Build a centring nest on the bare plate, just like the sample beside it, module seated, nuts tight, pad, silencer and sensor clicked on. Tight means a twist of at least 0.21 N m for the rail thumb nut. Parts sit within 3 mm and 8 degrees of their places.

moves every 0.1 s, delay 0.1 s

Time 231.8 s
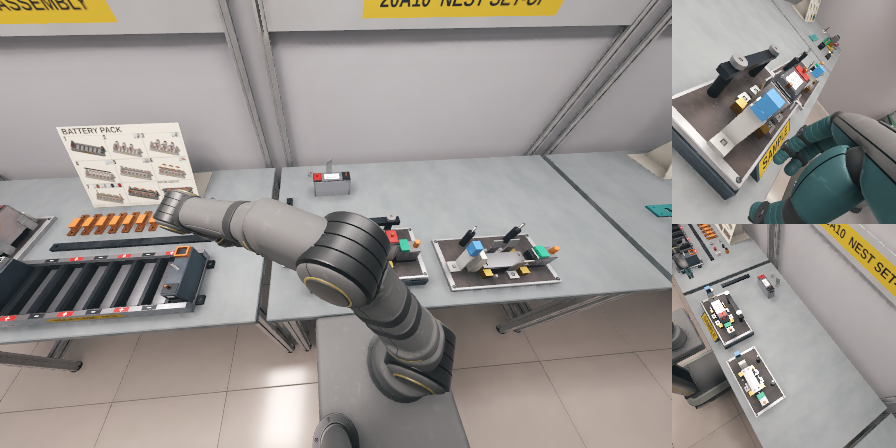C553 R462619318506600500599494513037t513515604i518564606m503564605e503556280 E494553

hold
hold
hold
R501499503500496500500
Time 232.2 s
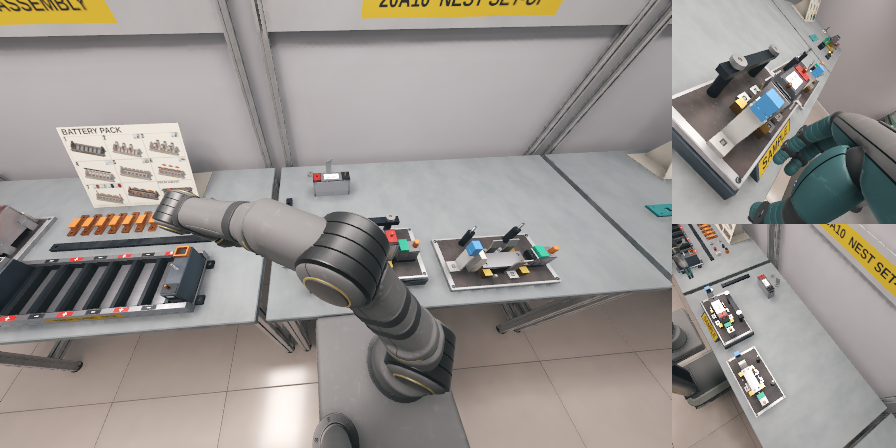C553 R462619318506600500599494513037t513515604i518564606m503564605e503556280 E494553

R501499506500492500500
R501499510500487500500
R500501513500483501500
R500503515500479501500
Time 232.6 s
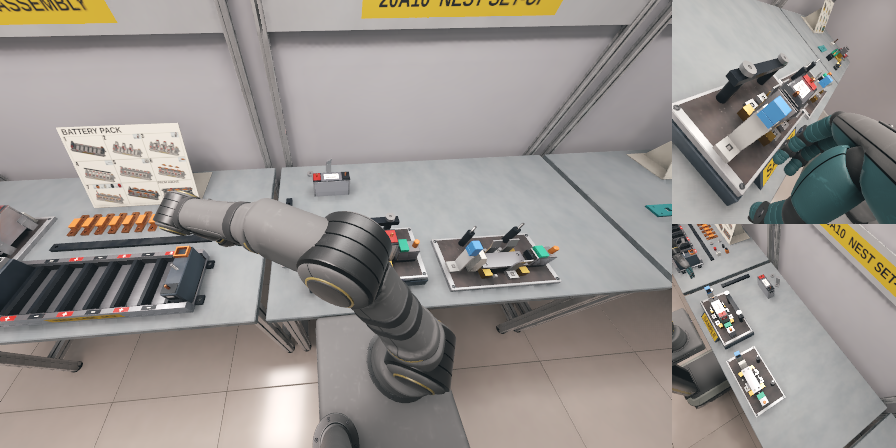C553 R462619321506600501597494525037t513515604i518564606m503564605e504556280 E494553

R500506517500477501500
R499507518500476501500
R499508518500475500500
R498508518500475500500
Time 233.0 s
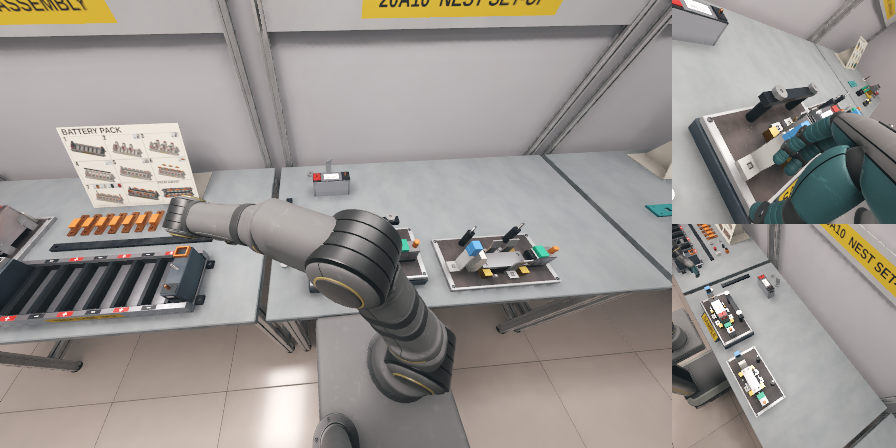C553 R461621326505600502587495550037t513515604i518564606m503564605e506554279 E494553

R499509518500475500500
R499509519500475501500
R499509519500475501500
R499509519500475501500
